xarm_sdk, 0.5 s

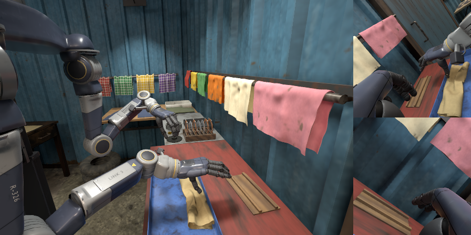R 510 2 906, 59 -1 -81, 81 0 59, 96, tips 16 -8 123, 21 104 125, 4 106 125, -13 106 122, -28 103 103. L 389 223 1000, 28 -32 -91, -59 69 -42, 52, tips 15 -13 124, 24 -80 125, 7 -81 125, -10 -40 66, -21 -39 60. Base. Camera 357 -478 1290, 9 95 -29, 99 -11 -5
right.set_servo_cartesian([510.4, 1.7, 906.0, 144.1, 0.2, 89.7])
right.set_gripper_position(850)
right.move_thumb(15.7, -7.7, 123.4)
right.move_index(21.3, 103.9, 124.9)
right.move_middle(3.9, 106.5, 125.3)
right.move_ring(-12.8, 106.4, 121.7)
right.move_little(-27.8, 103.1, 102.9)
left.set_servo_cartesian([389.1, 222.7, 999.8, -154.9, 0.1, -139.6])
left.set_gripper_position(464)
left.move_thumb(14.9, -13.3, 124.5)
left.move_index(23.6, -80.5, 125.3)
left.move_middle(6.5, -80.8, 125.4)
left.move_ring(-10.0, -40.0, 66.1)
left.move_little(-21.1, -38.7, 59.9)
base.move(0.0, 0.0, 0.0)

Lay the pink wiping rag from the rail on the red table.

right.set_servo_cartesian([509.8, 1.8, 959.9, 144.1, 0.2, 89.8])
right.move_thumb(15.5, -12.0, 123.3)
right.move_index(21.4, 105.3, 124.6)
right.move_middle(3.9, 106.1, 125.2)
right.move_ring(-12.7, 105.9, 121.8)
right.move_little(-27.9, 103.9, 102.6)
left.set_servo_cartesian([388.6, 222.4, 1052.7, -154.9, 0.0, -139.7])
left.set_gripper_position(466)
left.move_thumb(15.1, -13.4, 124.5)
left.move_index(23.6, -80.3, 125.3)
left.move_middle(6.5, -80.4, 125.4)
left.move_ring(-10.0, -39.9, 66.1)
left.move_little(-20.9, -38.6, 59.9)
